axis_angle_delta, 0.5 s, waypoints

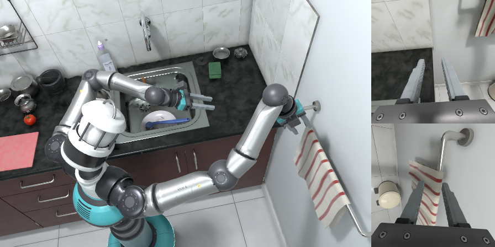R 502 -501 528, 37 -36 -86, 60 -61 52, 36. L 495 -148 437, 63 -63 -45, -71 -71 0, 34. Camera -148 -586 1394, 43 39 -81, 57 -81 -9

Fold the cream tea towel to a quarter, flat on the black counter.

right position: 3.1 -3.4 -3.0; rotation: -0.57 -0.82 -0.03 0.7
left position: 0.0 0.0 0.0
